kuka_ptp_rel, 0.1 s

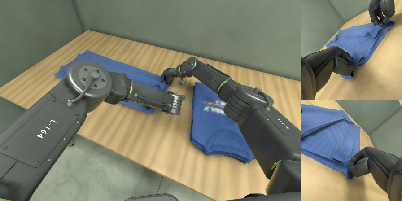R joints 64 23 -71 40 105 -42 -55, 686 -150 14, 10 12 -99, 63 76 16, 0, tips 13 42 99, 16 51 105, 3 51 104, -11 47 102, -23 49 91. L joints 88 -14 -129 72 59 -80 138, 536 -62 13, 17 4 -98, -79 -59 -16, 0, tips 15 -40 100, 18 -51 105, 4 -49 103, -11 -48 102, -23 -49 92. Torso joints 713. Base. Head -6 52. Camera 127 -9 577, 62 -6 -78, -10 -99 0

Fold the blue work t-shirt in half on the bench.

R: PTP_REL {A1 0.02, A2 -0.06, A3 -0.03, A4 0.02, A5 -0.07, A6 0.04, A7 0.11}
R: SET_index({index_x -0.6, index_y -1.6, index_z -1.0})
R: SET_little({little_x 0.0, little_y -1.2, little_z 0.0})
L: PTP_REL {A1 -0.01, A2 0.05, A3 0.00, A4 -0.08, A5 -0.02, A6 0.06, A7 -0.08}
L: SET_index({index_x 0.2, index_y 1.0, index_z -0.7})
